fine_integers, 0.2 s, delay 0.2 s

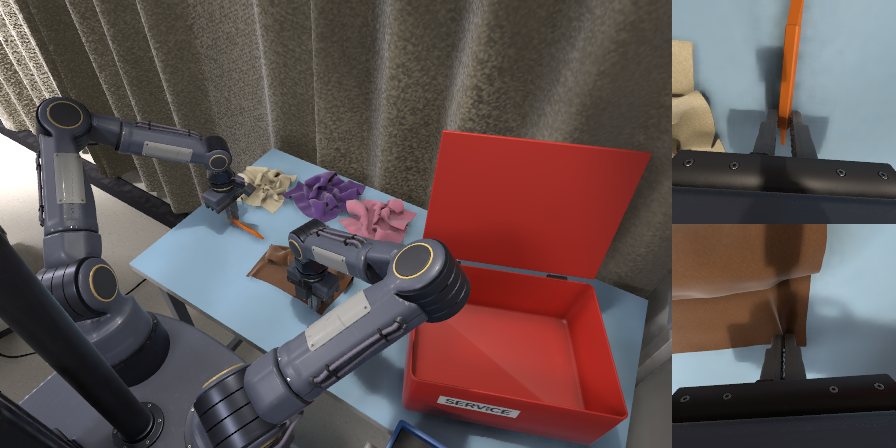R 382 -102 16, 0 0 -100, -1 -100 0, 2. L 487 253 19, 0 0 -100, -100 2 0, 14. Base. Camera -66 -451 868, 59 38 -72, 54 -84 0
38161,-10170,1603,31399,-229,-67,180,48656,25344,1913,-21952,22421,8,1384,0,0,0

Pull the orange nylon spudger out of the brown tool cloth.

38163,-10181,1599,31409,-229,-71,0,48636,25308,1457,-22080,22357,-109,1133,12,0,0
